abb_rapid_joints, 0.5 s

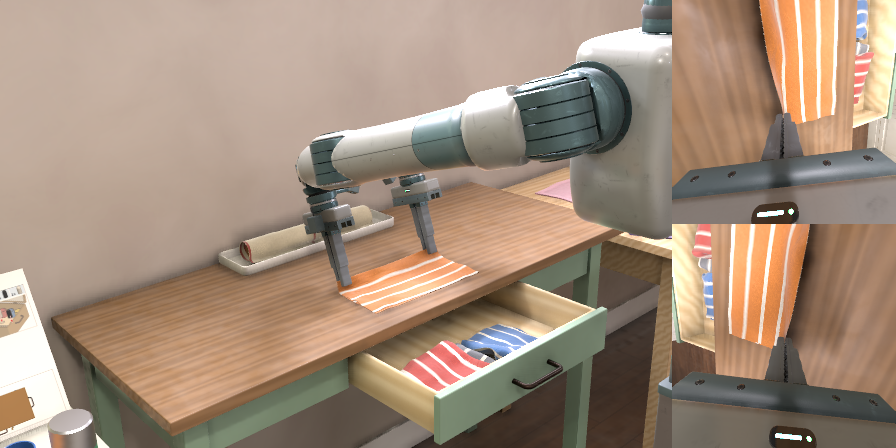R joints 75 11 -101 45 101 -86 -56, 674 -127 886, -34 1 -94, 94 -1 -34, 2. L joints 73 12 -95 45 95 -89 -58, 677 146 887, -34 0 -94, -94 1 34, 2. Torso joints 846. Base. Camera -589 1182 1622, 73 -59 -34, -64 -77 -4
T_ROB_R: MoveAbsJ [75.2,10.9,-100.5,45.2,100.7,-86.3,-56.1], vmax, fine, tool0;
T_ROB_R: g_MoveTo 2.4;
T_ROB_L: MoveAbsJ [73.5,12.5,-95.1,45.4,95.3,-89.0,-58.0], vmax, fine, tool0;
T_ROB_L: g_MoveTo 2.5;
Set_torso [846.5];
Set_base [0.0,0.0,0.0];

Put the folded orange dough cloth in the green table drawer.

T_ROB_R: MoveAbsJ [75.9,12.3,-100.8,49.5,99.5,-85.0,-53.2], vmax, fine, tool0;
T_ROB_R: g_MoveTo 29.4;
T_ROB_L: MoveAbsJ [73.8,13.7,-95.3,48.9,94.3,-87.9,-55.6], vmax, fine, tool0;
T_ROB_L: g_MoveTo 29.5;
